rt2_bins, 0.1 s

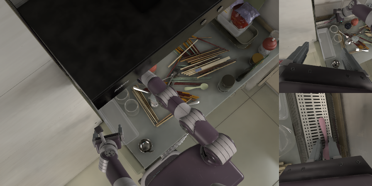R 712 -88 39, 31 37 -87, 94 0 34, 22. L 414 123 356, 57 -29 -77, -45 -89 1, 94. Base. Camera 131 113 1579, 26 -16 -95, -63 -77 -4

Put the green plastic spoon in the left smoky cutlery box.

0 124 125 141 128 130 125 196 128 128 128 128 128 128 0 128 128 128
